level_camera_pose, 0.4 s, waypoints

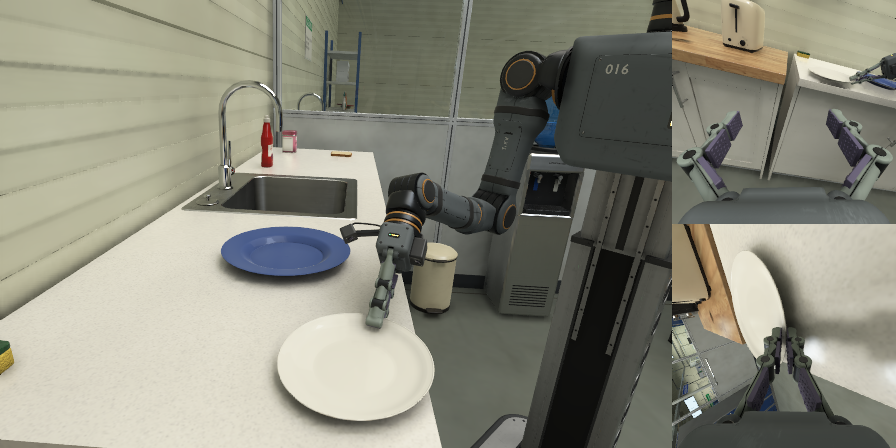R 75 320 526, -28 66 -69, 25 75 62, 5. L 414 315 222, -100 9 3, 1 -24 97, 106. Camera 349, 1 32 95, 100 -4 0
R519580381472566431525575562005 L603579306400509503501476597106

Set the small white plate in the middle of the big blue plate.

R518566384470566431527575560000
